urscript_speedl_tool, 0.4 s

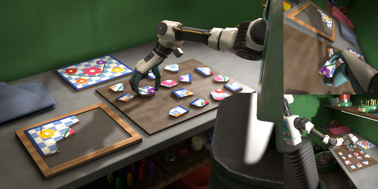R 13 715 1296, 1 100 0, -96 0 -28, 56, tips 15 12 125, 24 83 126, 7 84 126, -9 40 61, -21 39 55. Base. Camera 1599, 0 49 87, 100 1 0

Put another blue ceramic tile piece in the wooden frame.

speedl(in_tool([0.002, -0.002, -0.044, 0.00, 0.00, 0.00]), a=5)
rq_move(147)
set_thumb([0.000, 0.009, -0.001])
set_index([0.000, -0.007, -0.002])
set_middle([0.000, -0.003, -0.002])
set_ring([-0.002, 0.002, -0.008])
set_little([-0.001, 0.003, -0.007])
set_base([0.000, 0.000, 0.000])
